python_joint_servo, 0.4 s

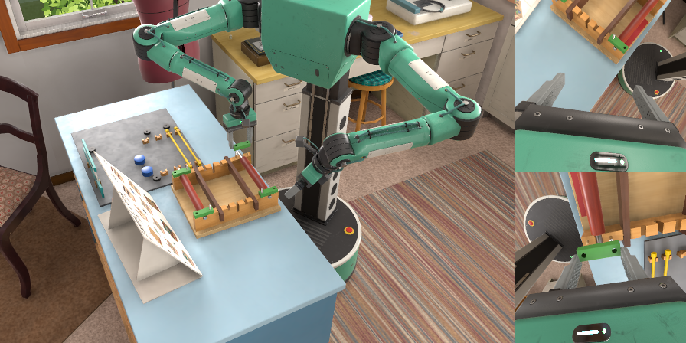R joints 84 33 -109 128 71 -76 40, 386 -92 139, 0 0 -100, 85 -53 0, 63. L joints 75 61 -82 104 108 -67 -56, 562 246 236, -2 -53 -85, -100 4 1, 110. Torso joints 780. Base. Camera 1602 760 1267, -64 -41 -65, -54 84 0
right.servo_j([1.461, 0.569, -1.904, 2.229, 1.246, -1.323, 0.706])
right.gripper.move(0.063)
left.servo_j([1.316, 1.059, -1.435, 1.807, 1.881, -1.173, -0.969])
left.gripper.move(0.110)
torso.move(0.780)
base.move(0.000, 0.000, 0.000)

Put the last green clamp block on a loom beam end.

right.servo_j([1.454, 0.568, -1.908, 2.225, 1.237, -1.318, 0.707])
right.gripper.move(0.053)
